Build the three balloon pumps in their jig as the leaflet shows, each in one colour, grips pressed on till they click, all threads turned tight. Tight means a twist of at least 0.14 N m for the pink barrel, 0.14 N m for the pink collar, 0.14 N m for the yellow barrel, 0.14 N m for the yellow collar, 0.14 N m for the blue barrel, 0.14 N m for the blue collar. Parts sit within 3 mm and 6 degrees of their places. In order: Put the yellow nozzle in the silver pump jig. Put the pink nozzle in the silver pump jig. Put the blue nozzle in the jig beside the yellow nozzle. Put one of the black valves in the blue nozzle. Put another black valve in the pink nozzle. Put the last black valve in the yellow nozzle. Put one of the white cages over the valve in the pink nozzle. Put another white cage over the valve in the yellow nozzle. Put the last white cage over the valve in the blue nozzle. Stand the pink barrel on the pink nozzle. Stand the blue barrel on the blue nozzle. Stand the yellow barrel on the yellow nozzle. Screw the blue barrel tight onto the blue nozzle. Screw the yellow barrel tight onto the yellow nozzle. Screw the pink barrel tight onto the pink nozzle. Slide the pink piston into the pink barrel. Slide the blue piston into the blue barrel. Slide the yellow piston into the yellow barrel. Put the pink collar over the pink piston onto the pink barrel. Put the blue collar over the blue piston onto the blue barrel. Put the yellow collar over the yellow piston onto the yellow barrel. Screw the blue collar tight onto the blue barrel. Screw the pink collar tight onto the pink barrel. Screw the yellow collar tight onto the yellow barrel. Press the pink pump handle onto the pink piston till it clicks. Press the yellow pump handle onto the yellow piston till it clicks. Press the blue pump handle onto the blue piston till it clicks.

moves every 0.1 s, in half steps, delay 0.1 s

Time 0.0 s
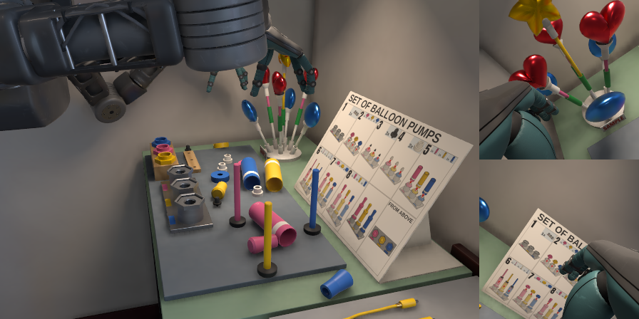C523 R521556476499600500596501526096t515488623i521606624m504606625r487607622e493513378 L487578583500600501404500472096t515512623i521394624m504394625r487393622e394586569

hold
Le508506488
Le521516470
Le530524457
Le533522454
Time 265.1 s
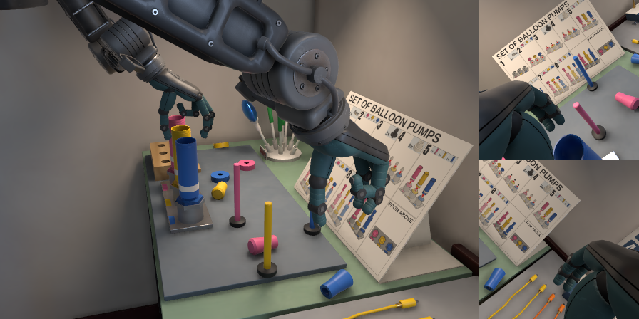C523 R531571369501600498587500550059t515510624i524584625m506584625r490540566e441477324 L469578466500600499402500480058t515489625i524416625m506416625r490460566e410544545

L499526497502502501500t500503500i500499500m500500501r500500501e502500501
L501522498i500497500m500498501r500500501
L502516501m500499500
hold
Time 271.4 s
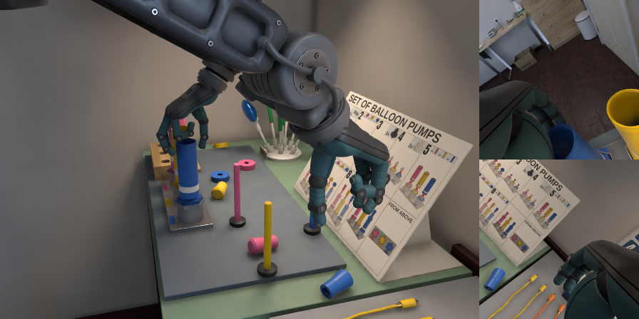C523 R531571369501600498587500550059t515510624i524584625m506584625r490540566e441477324 L469584465500600501587500549054t515488624i524419625m507419625r490460565e443519541

L500502500498388499500
L500500500498388499500
L501500498498388499500
L501500498498388499500e422530546
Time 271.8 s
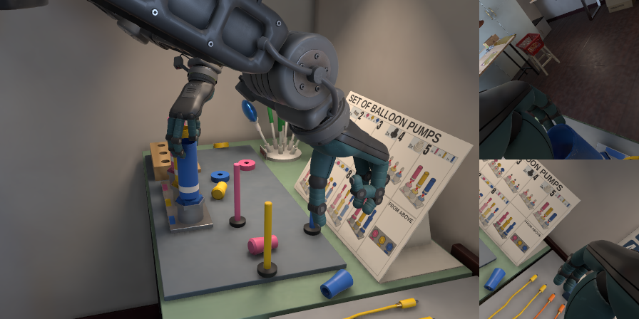C523 R531571369501600498587500550059t515510624i524584625m506584625r490540566e441477324 L469584466500600501527499596054t515488624i524419625m507419625r490460566e429526557

L499500497498390499500
L499498497499392497500
L499498497499392497500
L501498498499390497500
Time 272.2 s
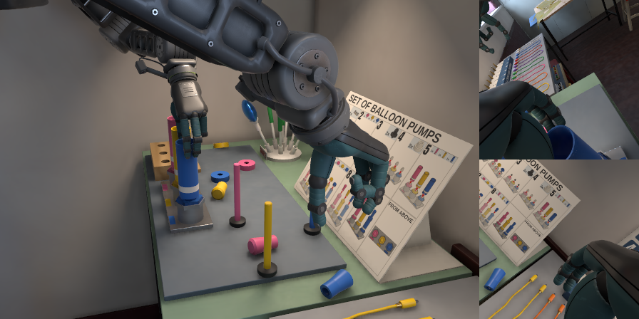C523 R531571369501600498587500550059t515510624i524584625m506584625r490540566e441477324 L469584465499600501452499588054t515488624i524419625m507419625r490460566e415532563

L501498498499388497500
L501498498501386498500
L500498500501386498500
L500498500501398498500
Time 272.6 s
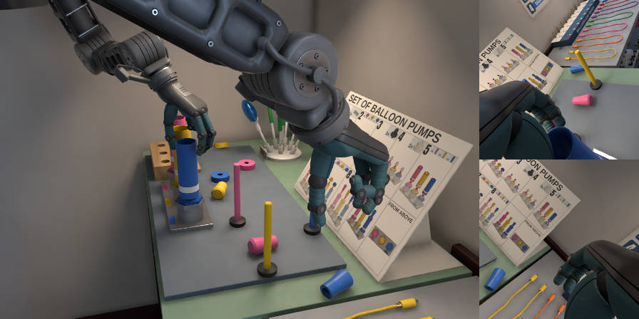C523 R531571369501600498587500550059t515510624i524584625m506584625r490540566e441477324 L469585465498600499402498520054t515488624i524419625m507419625r490460566e396548546

L500498500504418497500e481528415
L500498500504450497500
hold
L500498500502496501500
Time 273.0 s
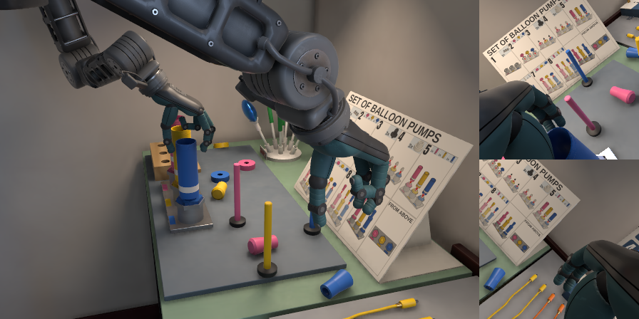C523 R531571369501600498587500550059t515510624i524584625m506584625r490540566e441477324 L469585465500600500402500481054t515488624i524419625m507419625r490460566e393552535

hold
L501498498
Lt500495500i500505500m500505500
hold
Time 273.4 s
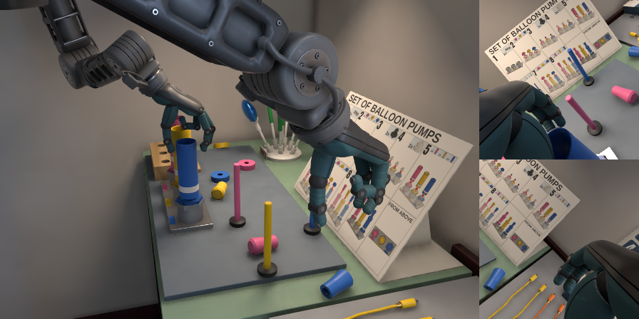C523 R531571369501600498587500550059t515510624i524584625m506584625r490540566e441477324 L469584465499600500402499480052t515487625i524420625m507420625r490460566e394552534

Lt500495500i500505500m500505500
Lt500496500i500505500m500505500
Lt500496500i500505500m500505500
Lt500501500i500505500m500505500
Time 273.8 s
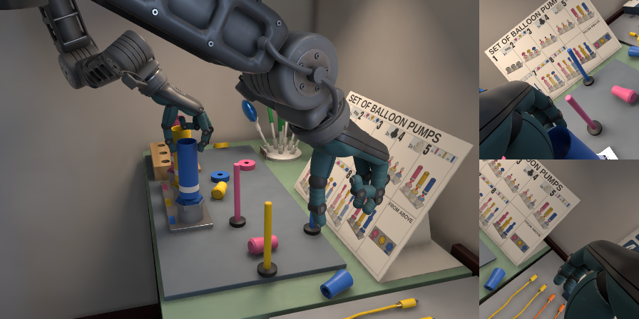C523 R531571369501600498587500550059t515510624i524584625m506584625r490540566e441477324 L469584465499600500402499481041t515483625i524427625m507426625r490460566e394552534

Li500505500m500499500
Li500505500m500499500
Lt500496500i499501500m500502500
Lt500488498i499503499m500506498r500500499
Lt501482497i499506498m500509497r500500497
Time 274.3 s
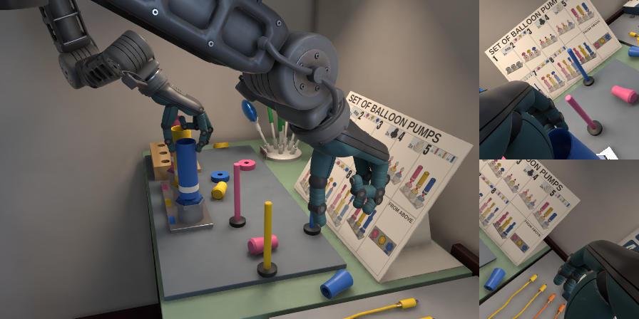C523 R531571369501600498587500550059t515510624i524584625m506584625r490540566e441477324 L469584465499600500402499481040t515483625i524430626m507428625r490460565e394552534

Lt501482496i499508498m499509497
L500500500500506500500t501485497m499508498r500500497e506496514
L500500500500524500500t501487498i499507499m500507498r500500497
L502500501501550498500
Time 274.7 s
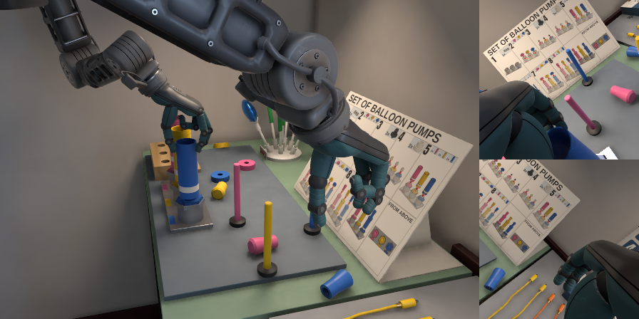C523 R531571369501600498587500550059t515510624i524584625m506584625r490540566e441477324 L469584465499600500401499487038t515482624i524430625m506428625r490460561e395551537

L501500498500582500500r500500497
L500500500500604500500t500485497e541454602
L500502500500612500500t500483497i499508498m499508498r500499497
L500502500500614500500t500481497i499509498m499509498
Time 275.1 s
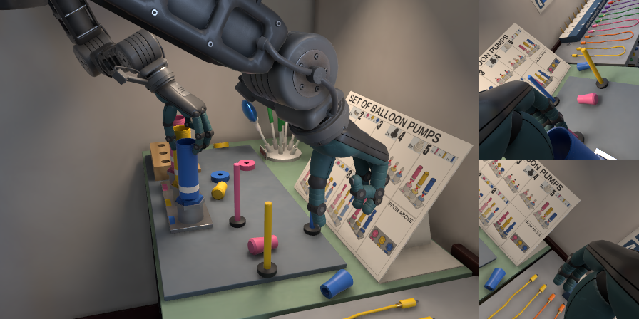C523 R531571369501600498587500550059t515510624i524584625m506584625r490540566e441477324 L469584465500600501413499550038t516482624i524430625m506428625r490459558e402543554

L500502500500614500500t500481496
L501502503499614502500r500499499
L501502503499610502500m500509497
L502502501499606502500
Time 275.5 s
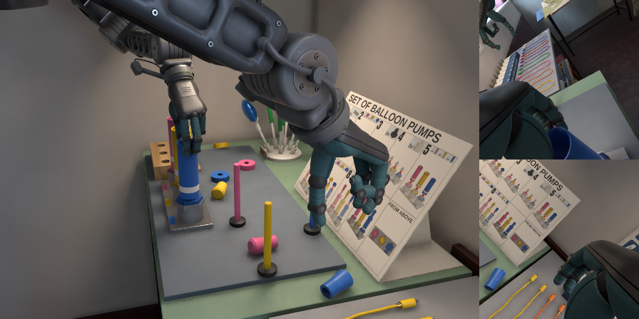C523 R531571369501600498587500550059t515510624i524584625m506584625r490540566e441477324 L469584465500600502464499593038t516482624i524430625m506429625r490458557e414533563

L500502500499608502500r499499499
L500502500499612502500
L500502500499614502500
L498502499502614501500
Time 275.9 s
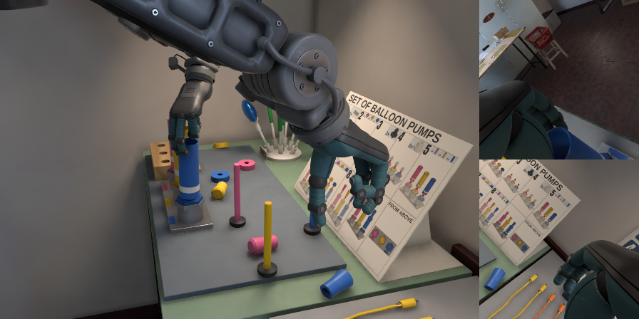C523 R531571369501600498587500550059t515510624i524584625m506584625r490540566e441477324 L469584465501600500537499593038t516482624i524430625m506429625r489457556e430523559

L498502499502614501500
L500502500502616501500
L500502500502616501500
L500502500503614499500
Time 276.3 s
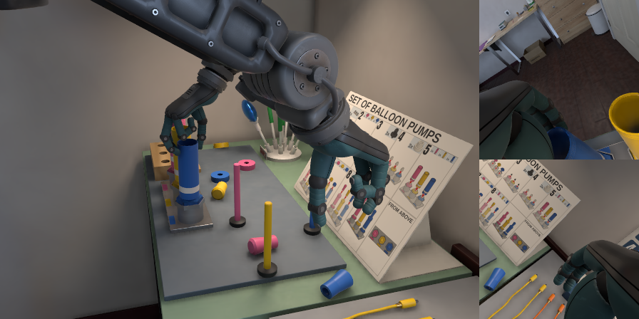C523 R531571369501600498587500550059t515510624i524584625m506584625r490540566e441477324 L469584465500600499596500529038t516482624i524430625m506429625r489457556e445518539

L500502500503614499500
L502502501503614499500t499481496
L502502501503614499500e519480438
L503502499503610499500
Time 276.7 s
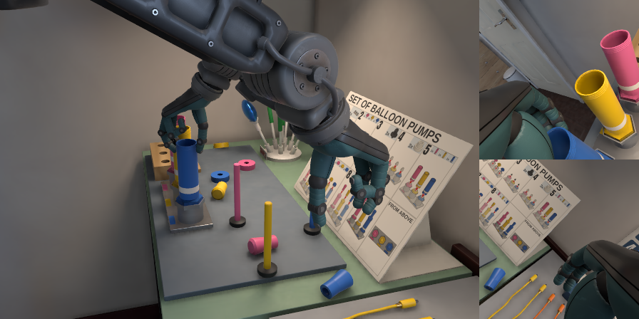C523 R531571369501600498587500550059t515510624i524584625m506584625r490540566e441477324 L469584466500600499588500453038t515482624i524430625m506429625r489457556e450513525

L501502498503596499500e501498470
L501500498501574498500
L499502497500542500500
hold
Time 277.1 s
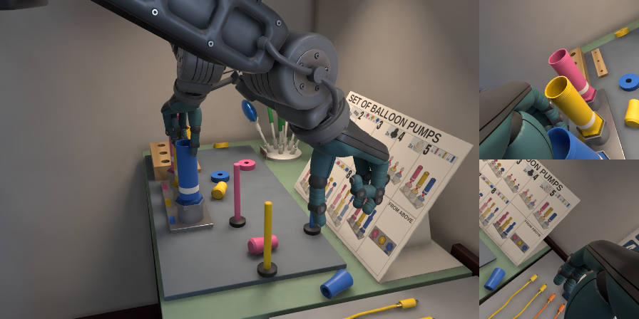C523 R531571369501600498587500550059t515510624i524584625m506584625r490540566e441477324 L469585466499600500553500415038t515482624i524430625m506428625r489457556e451512521

Lt498487498i499506499m500506499
Lt499485497i499507498m500507498
Lt499484497i499508498m500508498
Lt500492499i500504499m500504499
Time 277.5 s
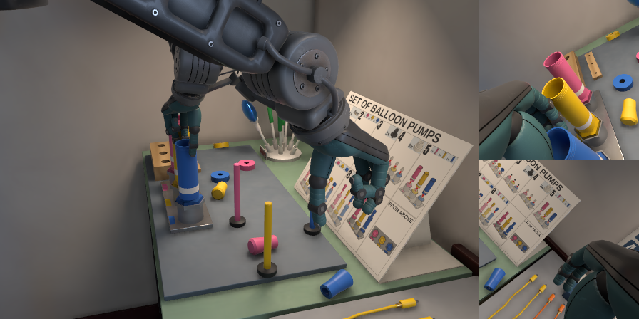C523 R531571369501600498587500550059t515510624i524584625m506584625r490540566e441477324 L469585466499600500552500415038t514482624i524430625m506428625r489457556e451511520

L499500497499496497500t501500500i500500501m499500500
L499500497498486499500t500502500i500497500m500498500
L500500500500472500500t500504500i500496500m500496500
L500500500500446500500t500507500i500489500m501491500r500501503
L500500500498416499500t500505500r500501505
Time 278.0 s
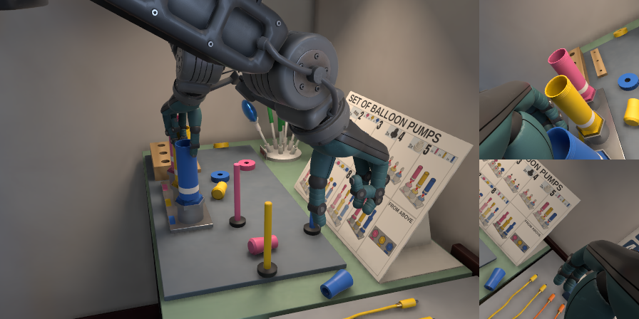C523 R531571369501600498587500550059t515510624i524584625m506584625r490540566e441477324 L469584465500600500563500422045t515486624i524426625m506425625r489457556e450514521

L500500500498396499500t500501500i500494500r501501505e482526538
L499500502500388500500m500499500r501501505e484516550
L498500499499386502500r500501505
L499500497497386501500r500501504
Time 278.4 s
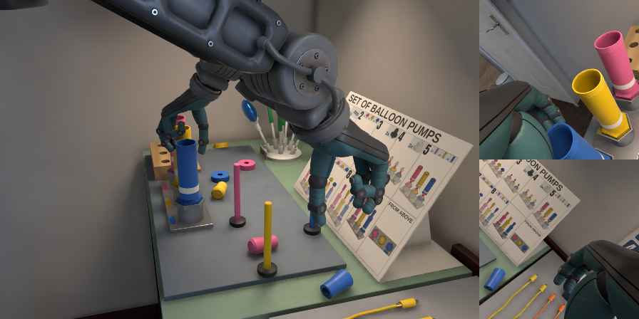C523 R531571369501600498587500550059t515510624i524584625m506584625r490540566e441477324 L469584465501600500599499484055t515488624i524418626m506418625r490459562e446518530

L498502499497388501500e457534579
L500500500498388499500
L500500500500388500500r500500501e433540579
L500500500498388499500
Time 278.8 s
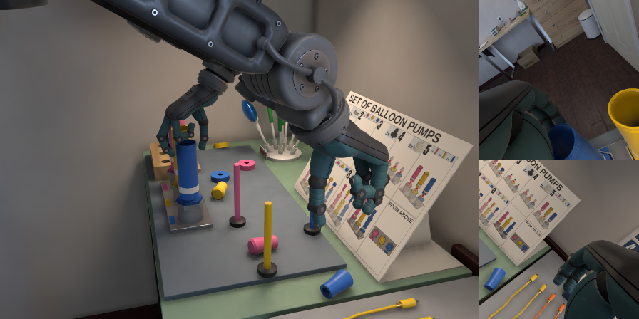C523 R531571369501600498587500550059t515510624i524584625m506584625r490540566e441477324 L469584465501600501581499559055t515488624i524418626m506418625r490459565e436526546

L501502498498386499500
L503500499498386499500
L501500498498386499500
L498500499498388499500
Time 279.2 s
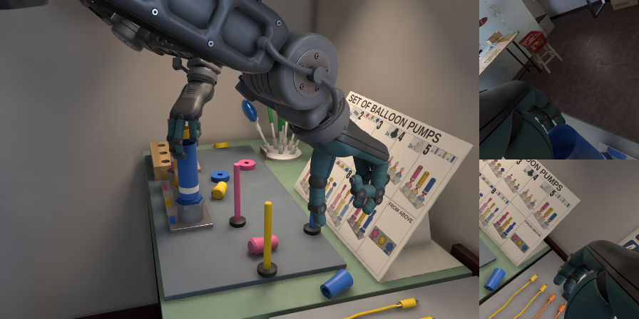C523 R531571369501600498587500550059t515510624i524584625m506584625r490540566e441477324 L469585465500600501524499597055t515488624i524418626m506418625r490459566e424531556

L498500499498388499500
L499498497499386497500e410556483
L500498496499386497500
L500498496499386497500
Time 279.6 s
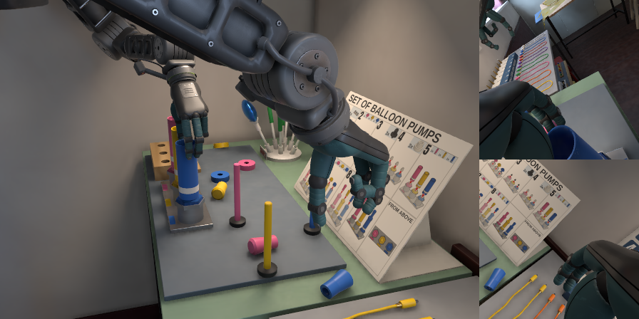C523 R531571369501600498587500550059t515510624i524584625m506584625r490540566e441477324 L469585465499600501448499585055t515488624i524418626m506418625r490459566e407539559

L502498501501386498500
L502498501501386498500
L500498500501396498500e458536395
L501498498503414499500e482522413
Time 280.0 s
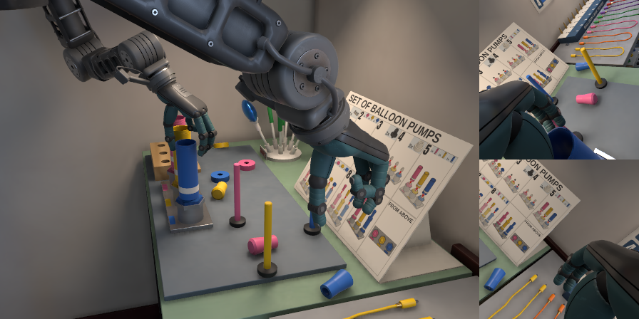C523 R531571369501600498587500550059t515510624i524584625m506584625r490540566e441477324 L469585465499600499403499523055t515488624i524418626m506418625r490459566e391551542

L502496501503444499500
L500496500503474499500
hold
hold
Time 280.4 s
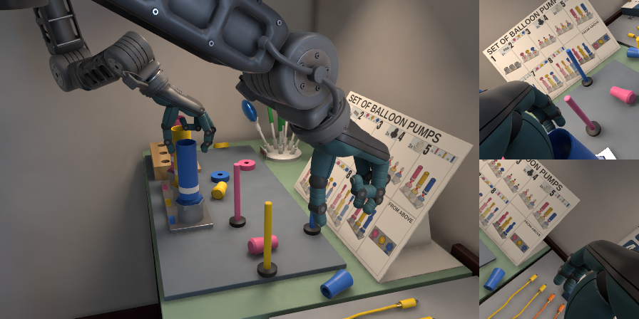C523 R531571369501600498587500550059t515510624i524584625m506584625r490540566e441477324 L469585465499600500402499480055t515488624i524418626m506418625r490459566e389554530

L501500498
Lt500495500i500505500m500505500
hold
Lt500495500i500505500m500505500
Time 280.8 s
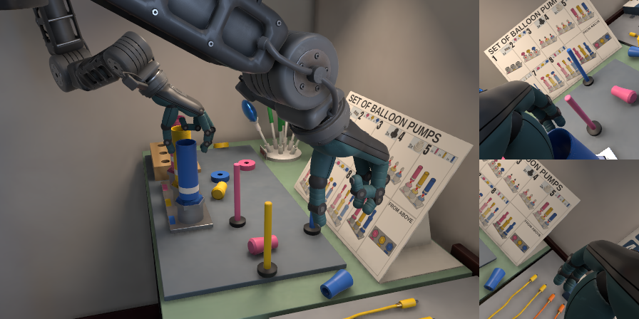C523 R531571369501600498587500550059t515510624i524584625m506584625r490540566e441477324 L469585465499600500402499481053t515487624i524419626m506419625r490459566e389554530

Lt500496500i500506500m500505500
Lt500496500i500506500m500505500
Lt501500500i500506500m500505500
Lt500501500i500506500m500500499
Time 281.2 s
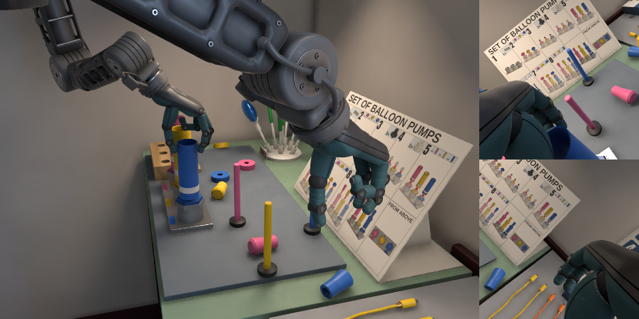C523 R531571369501600498587500550059t515510624i524584625m506584625r490540566e441477324 L469585465499600500402499481041t515483625i524428626m506426626r490459566e389554530

Lt500498500i500501500m500501500
Lt500489498i499503499m500504499r500500499
Lt501481496i499506498m500508498r500500497
L500500500500504500500t502478496i499509498m500510497
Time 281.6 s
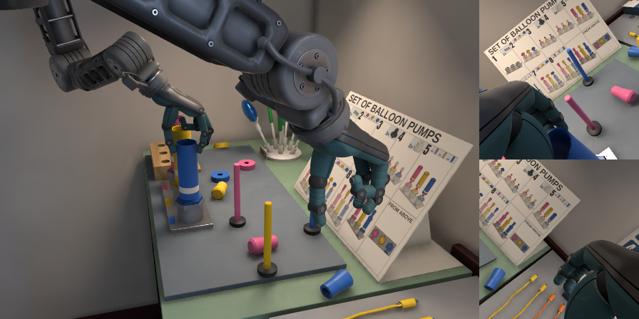C523 R531571369501600498587500550059t515510624i524584625m506584625r490540566e441477324 L469585465499600500402500481039t515482624i524429626m506427625r490459566e389554530

L500500500500520500500t502480496i499510498r500500497
L500500500500544500500i499511498m499511497r500500497
L500500500500576500500t501480496e528478585
L500500500500600500500r500500497
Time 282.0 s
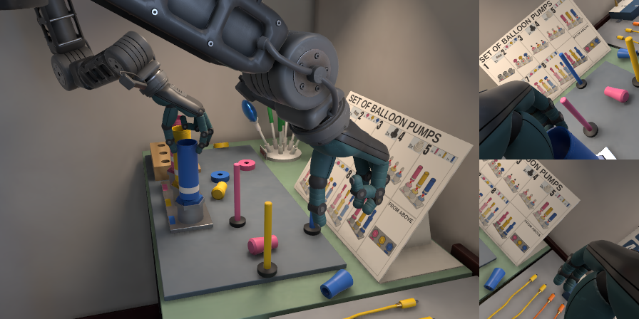C523 R531571369501600498587500550059t515510624i524584625m506584625r490540566e441477324 L469585465499600500400499495038t516481624i524430626m506427625r490459562e390553534

L500500500501612498500
L500502500500614500500r500499497
L500502500500614500500
L502502501499614502500
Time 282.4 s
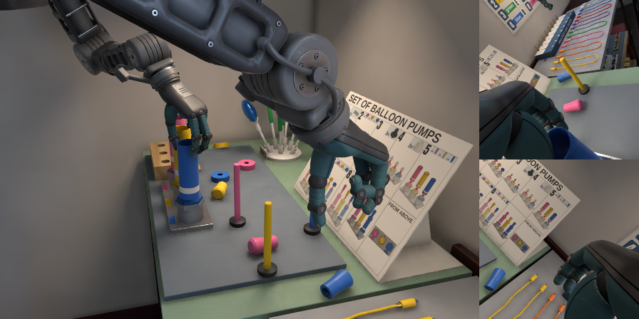C523 R531571369501600498587500550059t515510624i524584625m506584625r490540566e441477324 L469585465500600502429499570037t516481624i524430626m506428625r490459558e405541557

L500502500499614502500m500510497r500499498
L500502500499614502500
L500502500499614502500
L500502500499614502500
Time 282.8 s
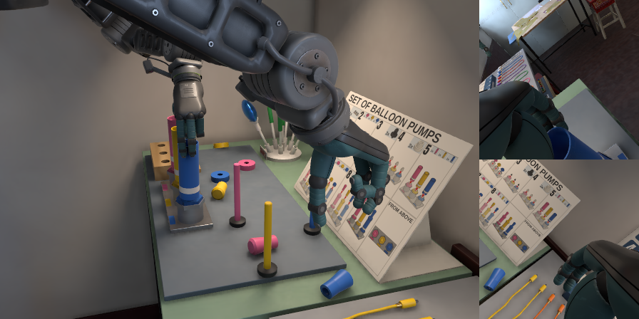C523 R531571369501600498587500550059t515510624i524584625m506584625r490540566e441477324 L469585465501600502489499599037t516481624i524430626m506428625r490458556e419531561

L501502498499614502500
L500502500499616502500t499480496r500499500
L500502500502616501500
L500502500502614501500
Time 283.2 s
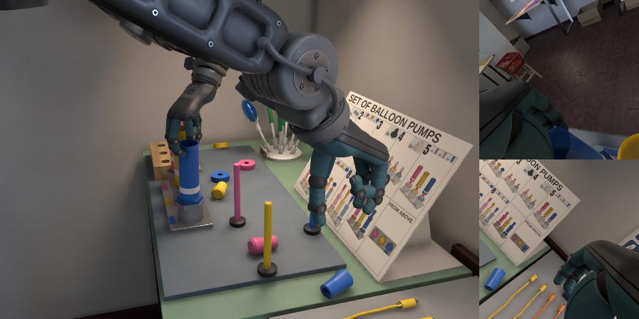C523 R531571369501600498587500550059t515510624i524584625m506584625r490540566e441477324 L469585465501600500563500578037t516481624i524430626m506428625r490457556e434525551

L500502500503614499500
L500502500503614499500
L500502500503614499500
L502502501503614499500e534462430
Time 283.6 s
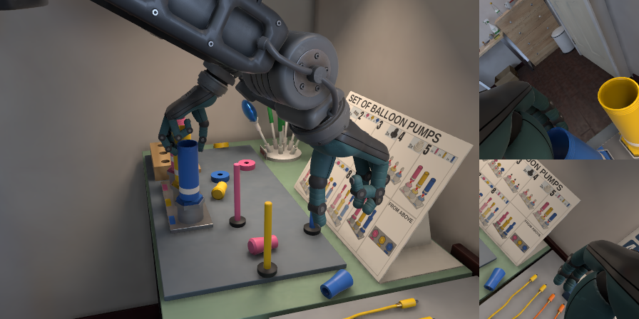C523 R531571369501600498587500550059t515510624i524584625m506584625r490540566e441477324 L469585465500600499600500510037t515482624i524430626m506428625r490457556e445519534

L502502501503614499500
L502502501503610499500e516476454
L501502498501596498500e506492470
L501502498501574498500e501500485
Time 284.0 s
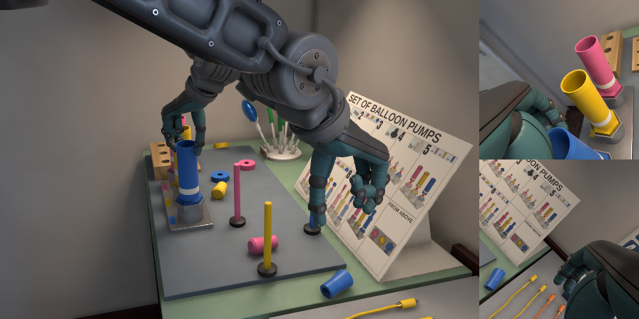C523 R531571369501600498587500550059t515510624i524584625m506584625r490540566e441477324 L469585466499600500572500431037t515482625i524430626m506428625r490457556e451513521

L501500498501542498500
hold
hold
hold
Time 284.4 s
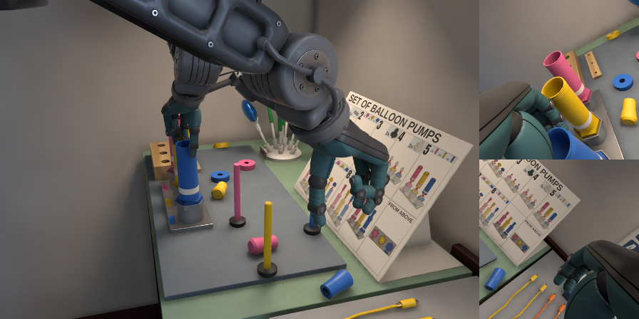C523 R531571369501600498587500550059t515510624i524584625m506584625r490540566e441477324 L469585466500600500552500415037t515482625i524430626m506428625r490457556e451513520

L501500498498498499500t500485497i499507498m500507498
L501500498498494499500t500496500i500502500m500502500
L501500498498482499500t500501500i500499500m500499500
L499500497500464500500t500503500i500496500m500497500
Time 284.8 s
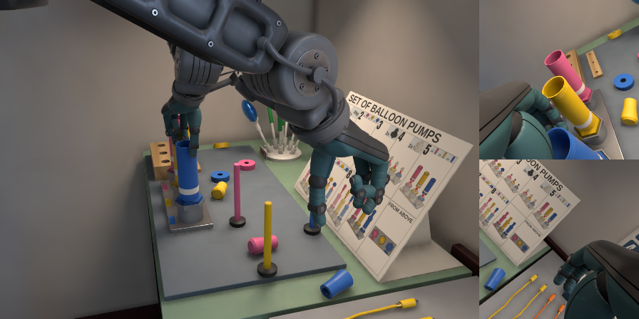C523 R531571369501600498587500550059t515510624i524584625m506584625r490540566e441477324 L469585465500600500555500416039t515483625i524430626m506428625r490457556e451513520

L498500499500434500500t500504500i500493500m500495500
L500500500498408499500t501508500i500488500m500490500r500502504
L499502502498394499500t501504500i499492500m500493500r500501505e486518542
L500502500500392500500t500501500m500497500r500501505e495498556
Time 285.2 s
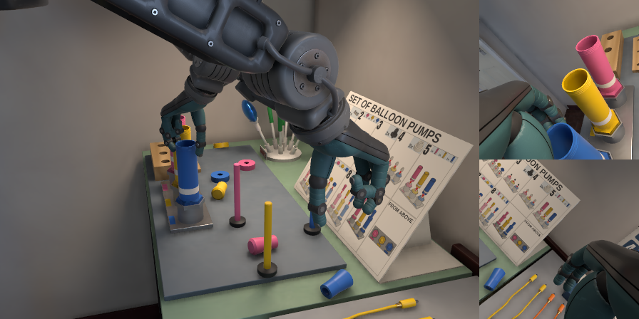C523 R531571369501600498587500550059t515510624i524584625m506584625r490540566e441477324 L469585465500600500592499462056t515490625i524419626m506418625r490458559e447518525

L500500500500392500500r500501505e490500566
L501500498498392499500r500501505
L498500499497392501500t500499500r500501504
L498500499497392501500
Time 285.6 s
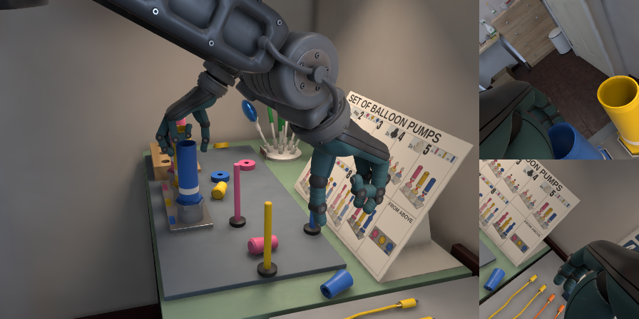C523 R531571369501600498587500550059t515510624i524584625m506584625r490540566e441477324 L469585465501600501593499536055t515489625i523418626m506418625r490459565e443521539

L500500500497390501500
L500500500498390499500
L500500500498390499500
L501500498498392499500
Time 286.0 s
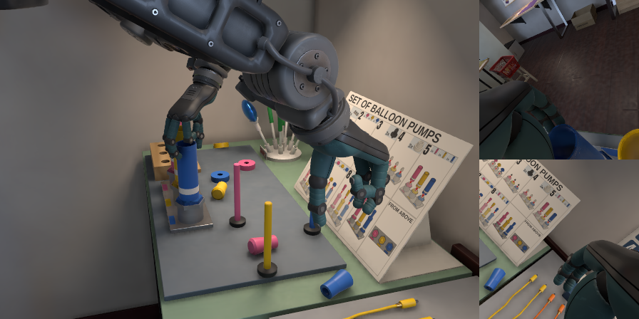C523 R531571369501600498587500550059t515510624i524584625m506584625r490540566e441477324 L469585465500600501550499586055t515488625i523418626m506418625r490460566e433526551

L501500498498392499500
L501500498498392499500
L499500497498390499500e418544513
L499500497499390497500
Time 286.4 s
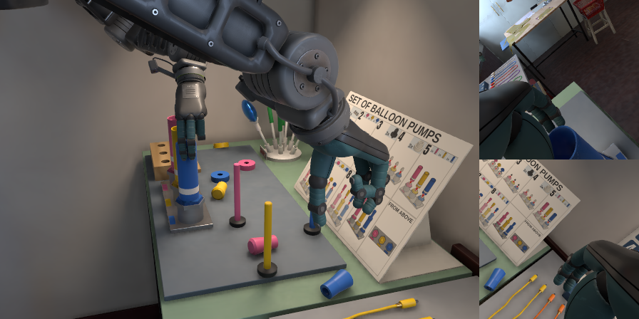C523 R531571369501600498587500550059t515510624i524584625m506584625r490540566e441477324 L469585465499600501477499597055t515488625i523418626m506418625r490460566e419531561

L499498497499390497500
L501498498499394497500
L501498498501406498500
L501498498501426498500
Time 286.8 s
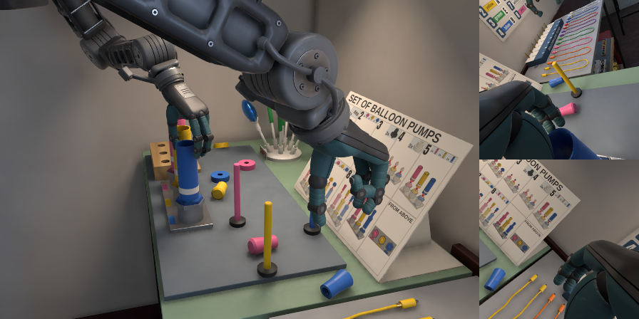C523 R531571369501600498587500550059t515510624i524584625m506584625r490540566e441477324 L469585465499600500413499550055t515488625i523418626m506418625r490460566e399545552

L500498500501458498500
L500498500501484498500
hold
hold
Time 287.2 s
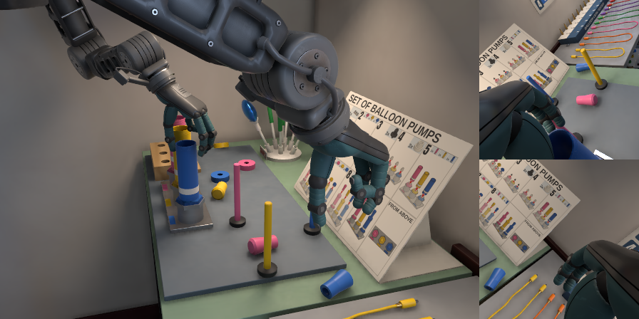C523 R531571369501600498587500550059t515510624i524584625m506584625r490540566e441477324 L469585465500600499405500532055t515488625i523418626m506418625r490460566e395548547

hold
hold
Lt500496500i500505500m500505500
hold
Lt500496500i500505500m500505500
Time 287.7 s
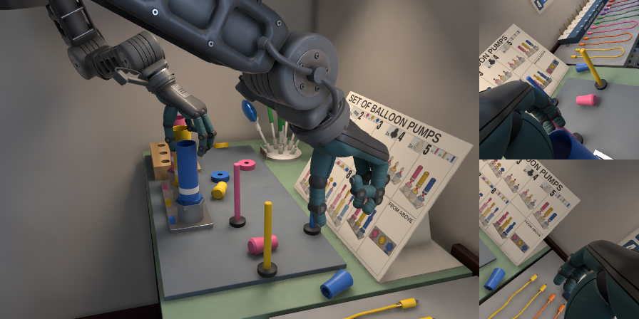C523 R531571369501600498587500550059t515510624i524584625m506584625r490540566e441477324 L469585465500600500406500533051t515487625i523421626m506421625r490460566e395548547

Lt500495500i500506500m500505500
Li500506500m500505500
Lt500495500i500506500m500505500
Lt500500499i500506500m500500499
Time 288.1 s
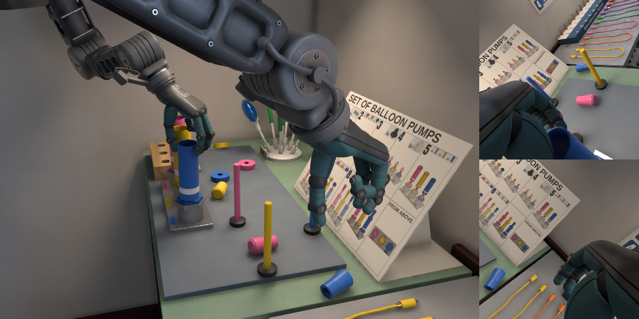C523 R531571369501600498587500550059t515510624i524584625m506584625r490540566e441477324 L469585465500600500406500533040t515483625i523428626m506427626r490460566e395548547

Lt500497499i500502499m500501499
Lt501489499i500504499m500504499r500500499
Lt501482497i499506498m500508498r500500497
L500500500500502500500t501484497
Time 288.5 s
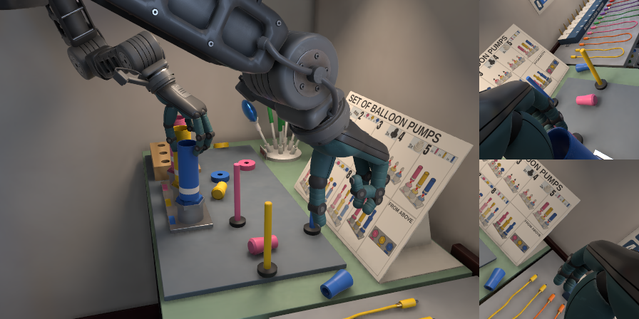C523 R531571369501600498587500550059t515510624i524584625m506584625r490540566e441477324 L469585465500600500406500533038t515482625i524429625m506427625r490459565e395548547

L500500500500520500500i499508498m500508498r500500497
L500500500503542499500r500500497
L502500501503570499500t501484497m500509498
L500500500500594500500t500482497i499509499r500500497
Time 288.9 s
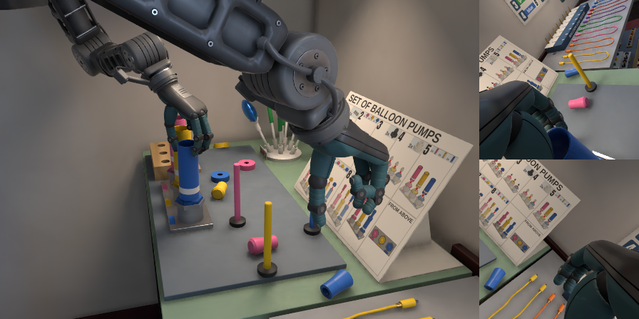C523 R531571369501600498587500550059t515510624i524584625m506584625r490540566e441477324 L469585464500600501418499557038t516481624i524430625m506428625r490459561e400544553

L500500500499606502500t500480496i499509498m500510497
L502502501500608500500t500479496i499510498r500499497
L500502500500610500500
L500502500499610502500r500499498
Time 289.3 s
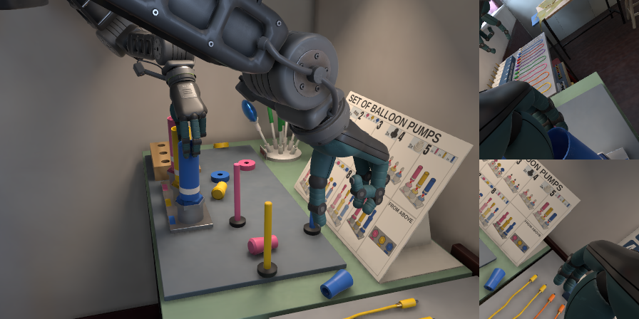C523 R531571369501600498587500550059t515510624i524584625m506584625r490540566e441477324 L469585465501600501468499595037t516481624i524431625m507428625r490459558e413535561

L500502500499610502500r500499498
L501502498499606502500
L498502499499592502500
L500502500501572503500
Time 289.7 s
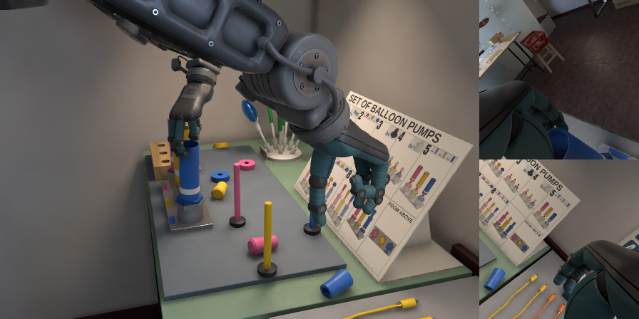C523 R531571369501600498587500550059t515510624i524584625m506584625r490540566e441477324 L469585465501600500540500591037t516481625i524431625m507428625r490458556e429526557

L498502499502544501500
L500502500
hold
hold
